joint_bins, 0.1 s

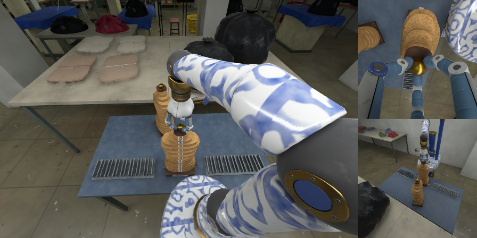R joints -25 -9 -6 114 -1 75 -136, 350 94 385, 0 0 -100, -91 42 0, 21, tips 0 -16 146, 17 10 146, -18 10 146. Torso joints 506. Base. Head -7 49. Camera 17 142 807, 66 -8 -75, -12 -99 0

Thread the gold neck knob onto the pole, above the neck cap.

128 128 128 127 128 129 126 12 128 128 128 128 128 128 128 128 128 128 128 128 128 128 128
